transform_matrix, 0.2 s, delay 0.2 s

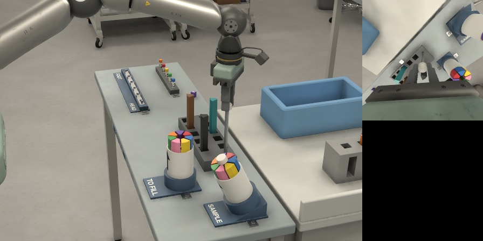R 716 -79 188, 0 0 -100, -62 -78 0, 23. Base. Camera 238 -1338 859, 24 85 -47, 96 -27 0
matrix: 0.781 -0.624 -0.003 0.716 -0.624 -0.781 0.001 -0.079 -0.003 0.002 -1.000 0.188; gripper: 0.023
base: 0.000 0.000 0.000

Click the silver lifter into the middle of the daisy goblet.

matrix: 0.781 -0.624 -0.003 0.709 -0.624 -0.781 0.001 -0.083 -0.003 0.001 -1.000 0.288; gripper: 0.000
